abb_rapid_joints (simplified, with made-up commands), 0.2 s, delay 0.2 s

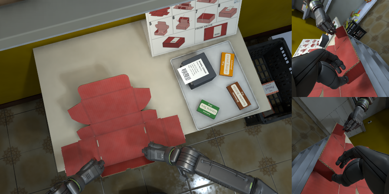R joints 105 52 -117 109 103 -29 -38, 521 -127 88, 30 2 -95, 16 98 7, 23, tips 13 21 104, 21 56 105, 6 57 105, -8 34 50, -18 34 45. L joints 110 49 -124 116 80 -25 -7, 506 107 83, 30 2 -95, -28 96 -7, 15, tips 14 -24 104, 20 -52 105, 5 -51 104, -9 -36 49, -18 -34 45. Torso joints 599. Base. Camera 538 -101 1052, 20 -4 -98, -21 -98 0
T_ROB_R: MoveAbsJ [104.7,52.4,-117.0,109.4,103.2,-29.0,-38.4], v10, fine, tool0;
T_ROB_R: g_MoveTo 22.5;
T_ROB_R: Set_thumb [13.3,21.5,104.5];
T_ROB_R: Set_index [20.5,56.3,104.8];
T_ROB_R: Set_middle [6.2,56.9,104.8];
T_ROB_R: Set_ring [-8.4,34.1,49.8];
T_ROB_R: Set_little [-18.4,33.9,45.2];
T_ROB_L: MoveAbsJ [109.8,49.1,-123.8,115.8,80.5,-24.7,-6.8], v10, fine, tool0;
T_ROB_L: g_MoveTo 15.0;
T_ROB_L: Set_thumb [13.5,-24.1,104.0];
T_ROB_L: Set_index [20.2,-52.2,105.2];
T_ROB_L: Set_middle [5.1,-51.2,104.2];
T_ROB_L: Set_ring [-8.7,-36.0,48.8];
T_ROB_L: Set_little [-18.2,-33.8,44.6];
Set_torso [599.3];
Set_base [0.0,0.0,0.0];

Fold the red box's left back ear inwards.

T_ROB_R: MoveAbsJ [108.5,45.0,-120.2,108.8,77.3,-21.4,4.9], v150, fine, tool0;
T_ROB_R: g_MoveTo 78.1;
T_ROB_R: Set_thumb [12.5,-8.2,104.4];
T_ROB_R: Set_index [20.2,87.1,105.2];
T_ROB_R: Set_middle [5.7,86.8,105.5];
T_ROB_R: Set_ring [-8.4,34.0,54.5];
T_ROB_R: Set_little [-17.4,32.9,49.4];
T_ROB_L: MoveAbsJ [106.2,60.1,-119.4,113.8,104.1,-21.7,-29.8], v300, fine, tool0;
T_ROB_L: g_MoveTo 16.2;
T_ROB_L: Set_thumb [12.9,-24.3,104.4];
T_ROB_L: Set_index [20.1,-54.0,105.7];
T_ROB_L: Set_middle [5.1,-53.1,104.8];
T_ROB_L: Set_ring [-8.6,-34.7,53.8];
T_ROB_L: Set_little [-17.7,-32.4,49.4];
Set_torso [600.3];
Set_base [0.1,0.1,0.0];
